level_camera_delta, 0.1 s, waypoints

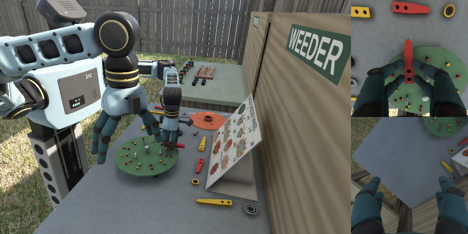R -94 260 374, 0 100 0, 81 0 59, 112, tips 19 -66 131, 19 66 131, -19 66 131, -19 -66 131. L -5 516 752, -1 100 1, -23 1 -97, 15, tips 19 14 131, 19 -17 131, -19 -17 131, -19 16 131. Base. Camera 619, 1 46 89, 100 -3 0

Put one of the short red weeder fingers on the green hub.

R500500500500499501500r500500500 L500506468499501499486t500490496i500517494m500517494r500485494 B500500500
